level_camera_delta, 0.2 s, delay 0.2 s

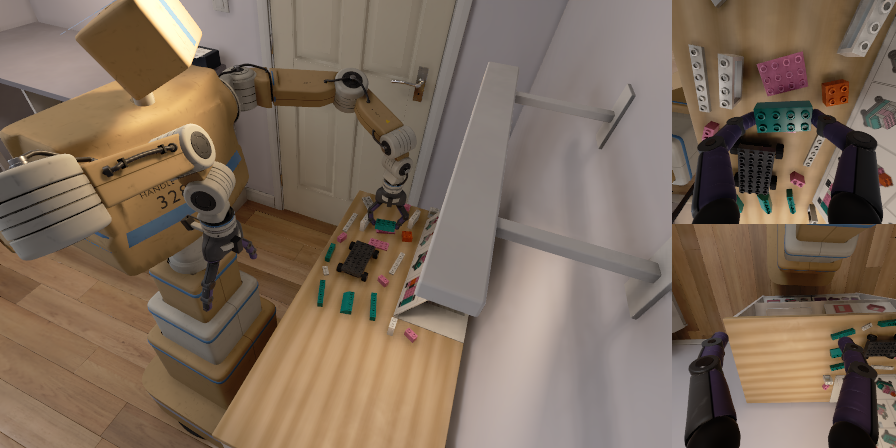R -186 618 468, 0 100 0, 45 0 89, 126, tips 0 -74 146, 0 74 147. L 200 819 853, 1 100 0, 97 -1 -22, 57, tips 0 36 146, 0 -37 146. Base. Camera 1660, 3 70 72, 100 -5 0

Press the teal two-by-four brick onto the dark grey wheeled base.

R500500500500500500500 L449493414499513501485t500468489i500546482
